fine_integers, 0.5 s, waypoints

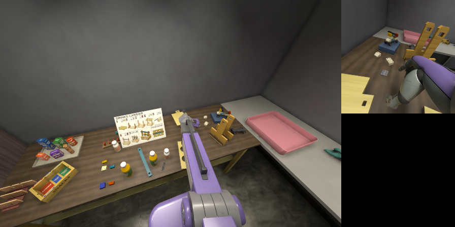R 651 -286 110, 40 -15 -90, -26 -97 5, 47, tips 15 2 122, 15 92 122, 7 37 87, -9 32 78, -18 32 70. Base. Camera 35 144 897, 70 -23 -67, -31 -95 0
65053,-28601,11019,29480,-3708,6475,4729,1482,226,12219,1543,9241,12164,660,3668,8675,-869,3190,7831,-1816,3213,7030,0,0,0

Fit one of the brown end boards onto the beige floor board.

55635,-35627,14526,24875,-10860,7781,4728,1491,226,12220,1546,9263,12176,660,3605,8630,-865,3148,7713,-1745,3193,7046,0,-1,-3
